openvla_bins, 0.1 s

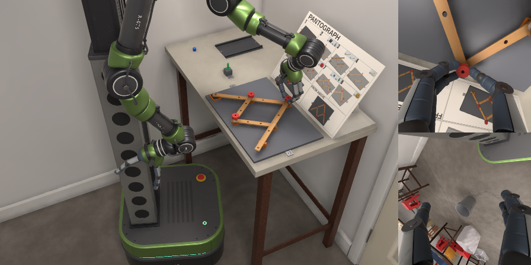R -219 161 1518, -48 73 49, 87 36 33, 126, tips 0 -75 146, 12 74 147, -12 74 147. L 334 -135 1600, 3 74 67, -63 -51 59, 16, tips 0 16 144, 12 -17 146, -12 -17 146. Base. Camera 1869, -4 -73 -69

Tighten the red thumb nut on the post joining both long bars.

128 128 128 128 128 128 255 128 128 128 128 128 128 128 128 128 128 128 128 130 158 156 2 128 128 128 128 128 128 128 128 128 128 128 128
